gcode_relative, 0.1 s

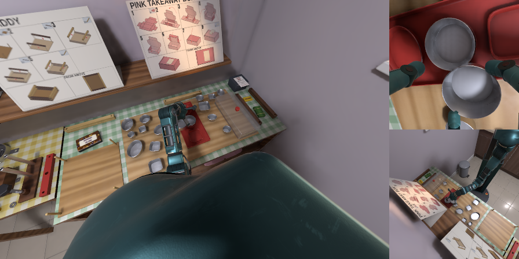R 488 -312 106, 12 -22 -97, -46 85 -25, 88, tips 0 -51 153, 46 27 153, -46 27 153. Base. Head -42 59. Camera 80 -46 772, 38 -35 -85, -68 -74 0

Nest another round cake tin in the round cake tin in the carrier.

G91 G1 X2.0 Y-18.4 Z0.4 A0.0 B0.0 C0.0 S73.2
